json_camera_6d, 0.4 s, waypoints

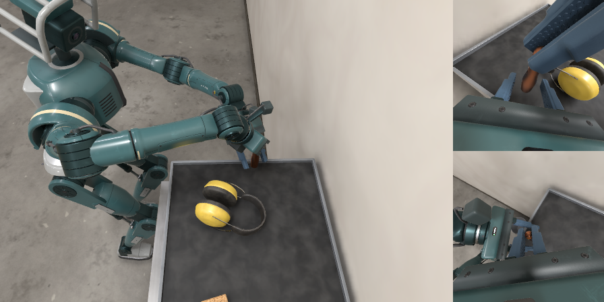R 87 -24 894, 41 18 89, 69 58 -44, 15. L 83 31 956, 34 94 -1, -90 32 -28, 51. Camera 838, 1 -62 -78
{"right": {"position": [0.087, -0.024, 0.894], "rotation": [0.594, -0.797, -0.110, 0.692, 0.576, -0.436], "gripper": 0.015}, "left": {"position": [0.083, 0.031, 0.956], "rotation": [0.262, -0.108, -0.959, -0.905, 0.319, -0.283], "gripper": 0.051}}

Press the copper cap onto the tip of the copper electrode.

{"right": {"position": [0.095, -0.022, 0.873], "rotation": [0.625, -0.770, -0.130, 0.650, 0.606, -0.459], "gripper": 0.000}, "left": {"position": [0.060, -0.038, 0.954], "rotation": [0.262, -0.108, -0.959, -0.904, 0.320, -0.283], "gripper": 0.070}}
